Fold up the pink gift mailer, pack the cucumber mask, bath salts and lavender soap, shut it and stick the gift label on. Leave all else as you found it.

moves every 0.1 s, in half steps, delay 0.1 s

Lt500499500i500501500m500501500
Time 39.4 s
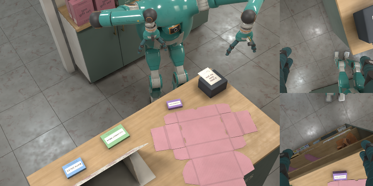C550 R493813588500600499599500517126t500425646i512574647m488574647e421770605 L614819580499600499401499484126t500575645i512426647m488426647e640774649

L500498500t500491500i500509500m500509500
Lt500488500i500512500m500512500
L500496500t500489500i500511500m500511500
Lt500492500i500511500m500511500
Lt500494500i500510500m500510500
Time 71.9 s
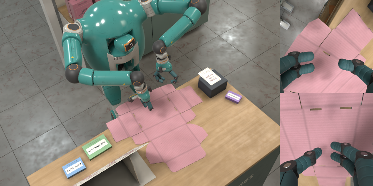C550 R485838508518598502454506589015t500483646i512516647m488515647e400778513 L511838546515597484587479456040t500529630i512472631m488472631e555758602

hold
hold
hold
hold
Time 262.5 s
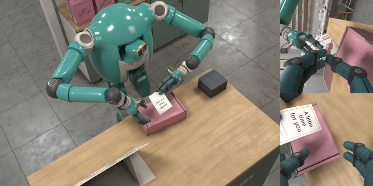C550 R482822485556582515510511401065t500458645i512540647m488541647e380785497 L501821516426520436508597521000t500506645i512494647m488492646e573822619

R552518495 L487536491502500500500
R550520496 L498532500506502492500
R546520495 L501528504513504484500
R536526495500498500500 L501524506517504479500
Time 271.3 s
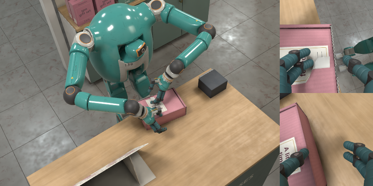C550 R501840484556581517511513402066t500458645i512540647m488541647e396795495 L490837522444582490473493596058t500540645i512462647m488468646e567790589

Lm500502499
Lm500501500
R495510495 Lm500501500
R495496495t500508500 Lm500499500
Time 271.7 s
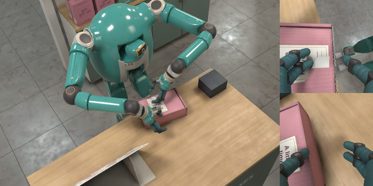C550 R501840484556581517512513402065t500458645i512540647m488541647e396795495 L491838523444582490473493596058t500540645i512462647m488467646e568790589

R491482498496502501500t500507500
R486480512496506501500t500503500 Lm500498500
R478488526498508500500t500495500 Lm500497500
R473496532500510500500t500493500 Lm500496501
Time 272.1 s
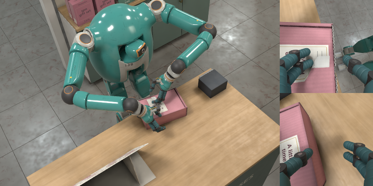C550 R500838484556581515510512401058t500465645i512540647m488541647e394793495 L492838523444582491473492596058t500540645i512462647m488467646e568790589

R474502527500510500500 Lm500495501
R481510521500508500500 Lm500495501
R489520513t500498500 Lm500494501
R495526505 Lm500493500
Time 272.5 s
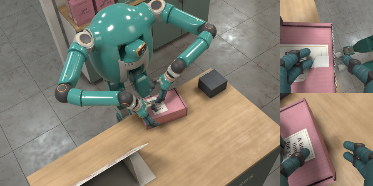C550 R494837490557581511503511401064t500459645i512540647m488541647e386791496 L492838523444583491473493596059t500540645i512462647m488466646e568790589

R499526502
R500516500 L501496496m500492500
R500516500500500502500t500500501 L502490491m500492501
L502486491m500498500e499486494
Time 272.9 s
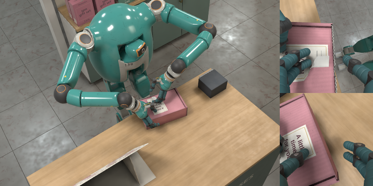C550 R493841491558581510502511401066t500458645i512540647m488541647e385793496 L492838523444583491472493596060t500540645i512462647m488463646e568790589

L505484495m500502500
L507484496m500503500
L508482498m500503500
L508484498
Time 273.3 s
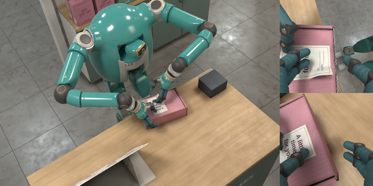C550 R493841491558581511502513401066t500458645i512540647m488541647e385793496 L493834522444583491472492596062t500540645i512462647m488460647e568787589

L507486496
L505492497
hold
L500500500
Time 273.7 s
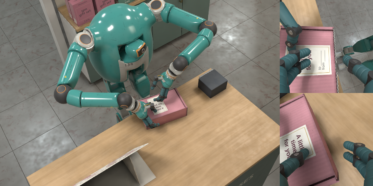C550 R493841491558581512502513401066t500458645i512540647m488541647e385793496 L494831521444583491473492596061t500540645i512462647m488461647e568786589

L500500500
hold
Rt500501501
L502500500
L504500499
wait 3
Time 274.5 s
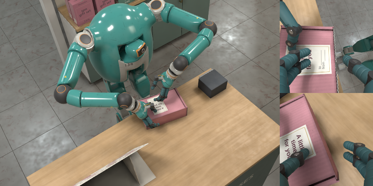C550 R493841491558581512502513401065t500458646i512540647m488541647e385793496 L494831521444583491473492596061t500540645i512462647m488461647e568786589

L480504511
L460508522
L453510524
L458510523
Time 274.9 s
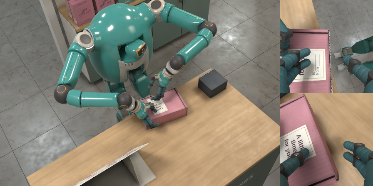C550 R493841491558581512502513401066t500458646i512540647m488541647e385793496 L489832525444583491472492596061t500540645i512462647m488461647e568786589

L471518516
L485524508
L497526503
L500524500
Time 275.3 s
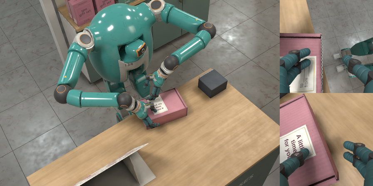C550 R493841491558581512502513401066t500458646i512540647m488541647e385793496 L483836528444583491472492596061t500540645i512462647m488461647e567788588

hold
hold
L502492500
L507478502
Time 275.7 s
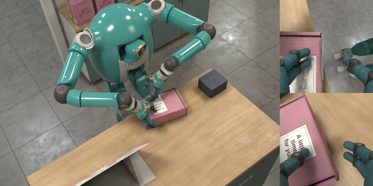C550 R493841491558581512502513401065t500458646i512540647m488541647e385793496 L483838528444583490472493596061t500540645i512462647m488462646e567789588

L522480507e512484515
L536498512e519492526
L527516510
L511524503
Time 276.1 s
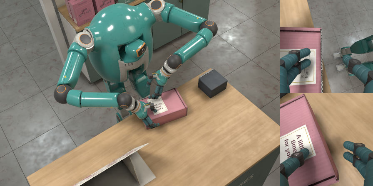C550 R493841491558581512502513401065t500458646i512540647m488541647e385793496 L488836529444583490472493596061t500540645i512462647m488462647e569787591

L502518500
L500504498
L502490500
L506478500m500499501
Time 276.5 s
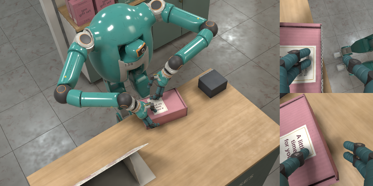C550 R493841491558581512502513401065t500458646i512540647m488541647e385793496 L489838530444583490472493596061t500540645i512462647m488463646e570788592

Rt500499500 L522482507
Rt500499500 L538500513
Rt500501500 L530516511
R499510502 L511524503
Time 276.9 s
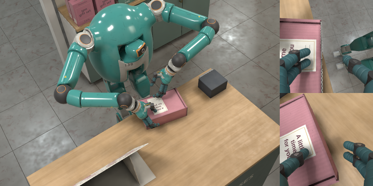C550 R493841491558581512502513401066t500458645i512540647m488541647e385793496 L494836532444583490472492596061t500540645i512462647m488461647e572787595

R496486501t500500501 L502518500
R490460501 L500504498
R464434505 L500490500m500499500
R434428515e434448517 L502476493m500498500
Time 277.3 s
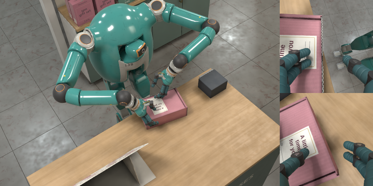C550 R491835491557581511502512401066t500458646i512540647m488541647e384791496 L495838532444583490473493596061t500540645i512462647m488463647e573789597

R411430522t500500499e415444530 L512472464m500499500
R400436527e405446542 L523482434
R395440526 L527496419
R403446524 L528514423
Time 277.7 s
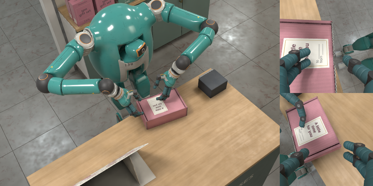C550 R474821496557581509501511401066t500458645i512540647m488541647e367779502 L498833524444583490473493596061t500540645i512462647m488462647e570787593

R440466517 L517528454
L507534486
R500502500 L503526497
L502508500
